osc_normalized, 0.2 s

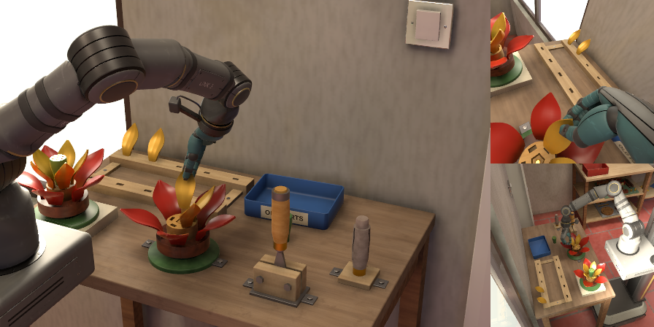R 415 -141 943, -42 19 -89, 84 46 -30, 0, tips 14 34 103, 18 47 103, 4 44 101. Base. Camera -706 -826 1592, 81 40 -43, 44 -90 -1

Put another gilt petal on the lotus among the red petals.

[-0.003, 0.000, -0.021, 0.000, 0.000, 0.000, 1.00, 0.000, 0.000, 0.000, 0.000, 0.000, 0.000, 0.000, 0.000, 0.000, 0.000, 0.000, 0.000]
